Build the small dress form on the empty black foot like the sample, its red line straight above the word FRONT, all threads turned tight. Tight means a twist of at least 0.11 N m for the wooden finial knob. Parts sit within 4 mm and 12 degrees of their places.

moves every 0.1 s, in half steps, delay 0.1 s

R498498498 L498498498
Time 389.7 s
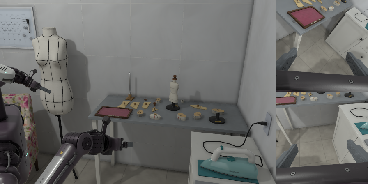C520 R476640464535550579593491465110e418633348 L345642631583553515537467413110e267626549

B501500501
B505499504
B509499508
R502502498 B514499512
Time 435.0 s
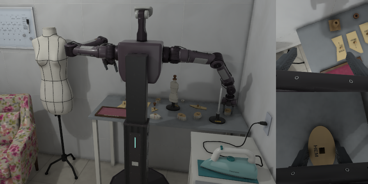C520 R688707680506599512588500452051e636587639 L444632745522592531579501439110e378573670

hold
hold
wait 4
R498498498
R499498496
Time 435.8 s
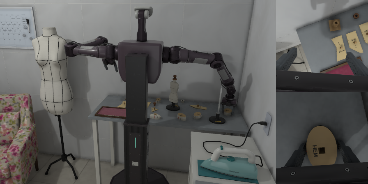C520 R688707680506599512588500452070e636587639 L444632745522592531579502439110e378573670

hold
hold
hold
R498482500
R498466500
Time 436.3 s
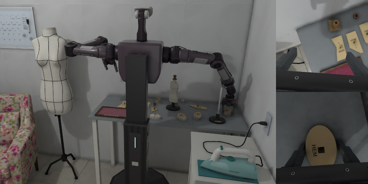C520 R688706679506599512588500452070e636586638 L444632745522592531579502439110e378573670

R500462500504508499500
R502470500507518495540
R506480501509526494500
R509486506510530492500
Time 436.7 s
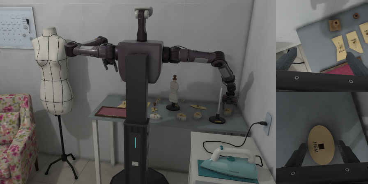C520 R689700680510598515583500444070e636583631 L444632745522592531579502439110e378573670

R509492508510534492500
R509494508510534492500
R509494508510534490500
R507494505508534489500
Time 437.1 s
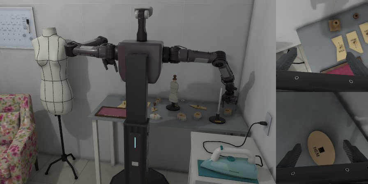C520 R691698682521596518566500425107e636582628 L444632745522592531579501439110e378573670

R501492506508534489500
R497492506506534489500
R495494503506534489500
R494494501507532487500
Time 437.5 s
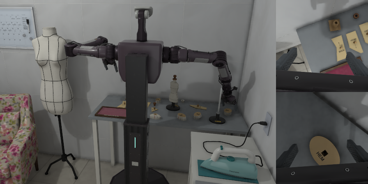C520 R692697683533593516544500410110e636581627 L444632745522592531579502439110e378573670

R494494499505532487500
R494494497502534488500
R493494497502534488500
R491494496502534488500
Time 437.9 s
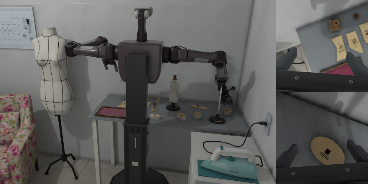C520 R691696683545589509519500402110e636582628 L444632745522592531579502439110e378573670

R491494496500534488500
R491494496500534488500
R491494494498534487500
R491492494498534487500
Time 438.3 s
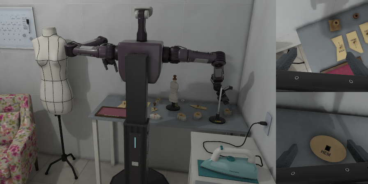C520 R689695683554584496492500400110e636584634 L444632745522592531579501439110e378573670

R489492494498534487500
R487494492496534489500
R487494493496532489500
R489494492496530489500
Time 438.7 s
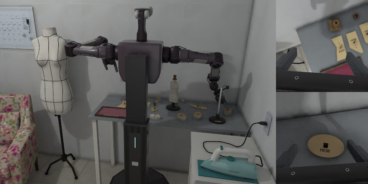C520 R687694682558579482470500405110e636587641 L444632745522592531579502439110e378573670

R491496492497522493500
R493498495499514496500
R495498495498508498500
hold
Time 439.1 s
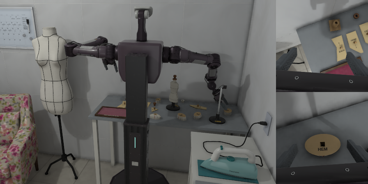C520 R686694681558575470454500411110e634590648 L444632745522592531579501439110e378573670

hold
hold
hold
R500500500
hold
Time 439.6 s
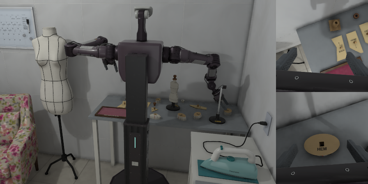C520 R686694681558575469453500412110e634590649 L444632745522592531579501439110e378573670

hold
hold
R507504493
R516512491502500500496
R518522489
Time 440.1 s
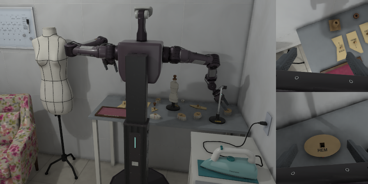C520 R687695680558575469453500412110e634591649 L444632745522592531579501439110e378573670

R516528489
R507532493
R500534498500500500500
R498526500500500500496e489516526
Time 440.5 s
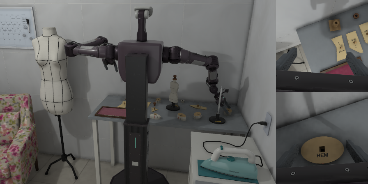C520 R690703679558576469453500412106e632595652 L444632745522592531579502439110e378573670

R498518500
R498506500502500500496
R499500496
R498498498500500500496
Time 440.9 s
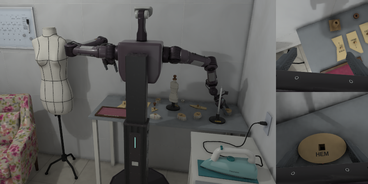C520 R690705679558576469453500412098e631596654 L444632745522592531579501439110e378573670

hold
R498498498500500500496
hold
R498498498500500500496
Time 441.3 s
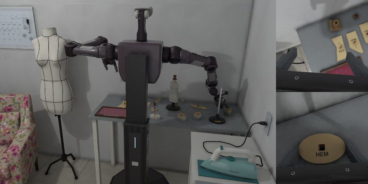C520 R690705679558576469453500412092e631596654 L444632745522592531579501439110e378573670

hold
R498498498500500500496
hold
R498496500500500500496
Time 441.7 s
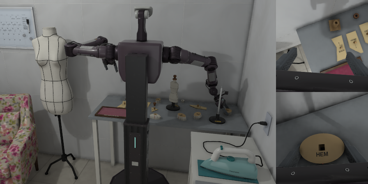C520 R690705679558576469453500412088e631596654 L444632745522592531579501439110e378573670

R498482500
R500466500500496500496
R504446503500486500500
R505430507500476500496
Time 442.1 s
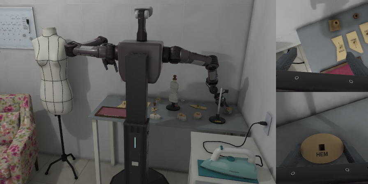C520 R690701679558576471455500411085e632594652 L444632745522592531579501439110e378573670

R506422511500468500500
R507420516500466500506
R507422520502466500500
R504428523502464500500
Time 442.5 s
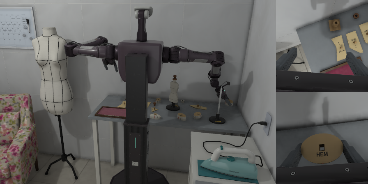C520 R692681683563576488481500402083e637581632 L444632745522592531579501439110e378573670

R502430523500464500506
R500432524500464500500
R497434526500464500500
R495434528500466500500
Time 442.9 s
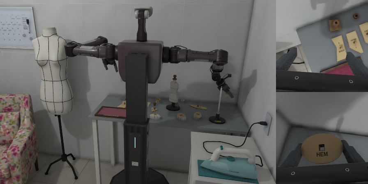C520 R692668688564576504506500400083e636578621 L444632745522592531579501439110e378573670

R491434527500466500500
R489434528500464500500
R485436528500464500500
R482438529500466498500e492506468
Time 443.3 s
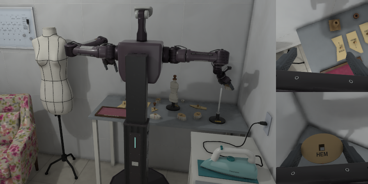C520 R690652695560577523535500407083e632576608 L444632745522592531579501439110e378573670

R478436530502466498500e491506472
R476434532502464500500
R472434531500464500500
R469434533500466500500
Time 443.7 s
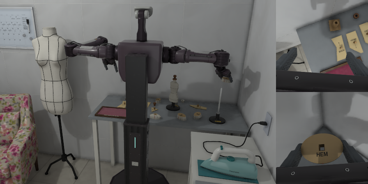C520 R685638703552576539560500420083e630576603 L444632745522592531579501439110e378573670

R467436533500468498500
R470440531500472498500
R475452524502478500500
R483466515502486500500
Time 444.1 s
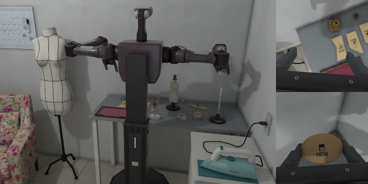C520 R678626710543576549575500434083e630576603 L444632745522592531579501439110e378573670

R493482507500494500500
R498494502
hold
hold
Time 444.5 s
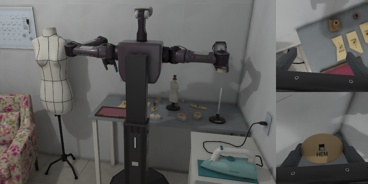C520 R678624711541576550577500436083e630576604 L444632745522592531579501439110e378573670

hold
B493501496
B481504488
B468507479
B457510472
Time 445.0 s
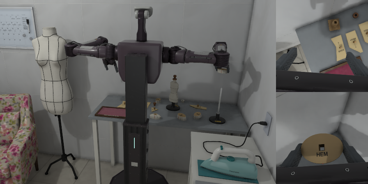C520 R678625703543576549575500434083e626576592 L445633743523593530578501437110e376573667

B448512467
B443513463
B441514462
B442514462
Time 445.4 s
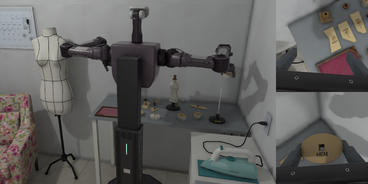C520 R674623660548575545568500427083e610576556 L446631724526592528571502429110e370573658

B446513464
B453511469
B463508475
B474506482
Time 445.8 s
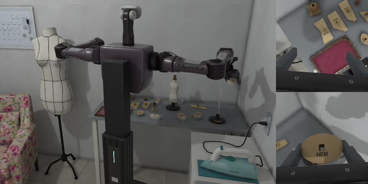C520 R665623621552576540560500420083e593576527 L445632709529592525563502422110e364573652

B486503491
hold
hold
hold
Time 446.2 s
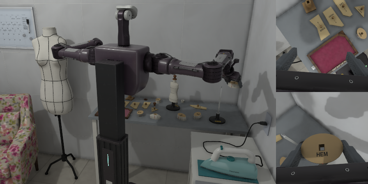C520 R663623612553576538558500419083e590576522 L445632705530592525561502421110e363573651

hold
R494494491
hold
hold
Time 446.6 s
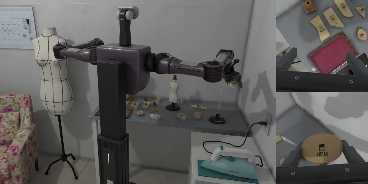C520 R663624613553576538558500419083e590576522 L446632706529592524561502421110e363573651

hold
hold
hold
R495496503500494500500
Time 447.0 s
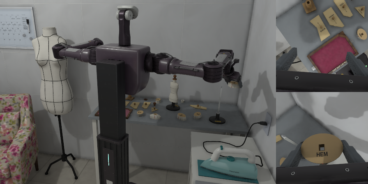C520 R663624613553576538558500419083e590576522 L446632706529592524561501421110e363573651

R492496509500488500500
R491500517500480500500
R491506525500474502500
R491512529498468502500
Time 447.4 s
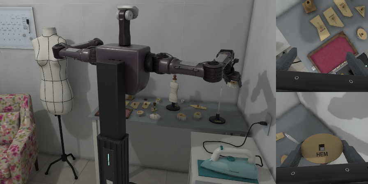C520 R662624616548576544567500426083e591576523 L445632706529592524561502421110e363573651

R489512528498466500500
R487512526500466500500
R489512524502464500500
R489514524502464500500
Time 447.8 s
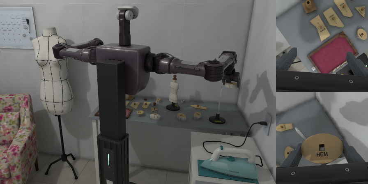C520 R660627623535577554584500446083e592576525 L446632706529592524561501421110e363573651

R489514524502466498500
R489512524502468498500
R491508525502472498500
R494504519500478500500
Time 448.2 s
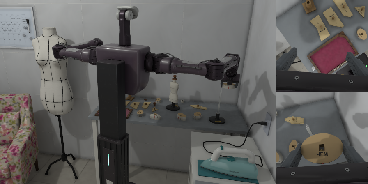C520 R659631629520576562595500469083e595576529 L446632706529592524561502421110e363573651

R493502513500486500500
hold
R496496499500498500500
R498496498
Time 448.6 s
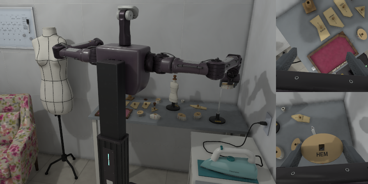C520 R658632631514576564598500478083e597576532 L446632706529592524561501421110e362573651

hold
R498498502
R495498515
R492498531
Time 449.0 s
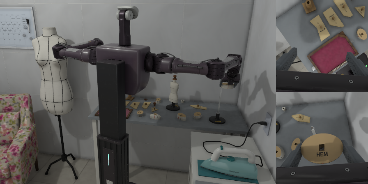C520 R658631632514576564598500478083e597576533 L446632706529592524561502421110e363573651

R491500549
R489500561
R489498557
R492498543
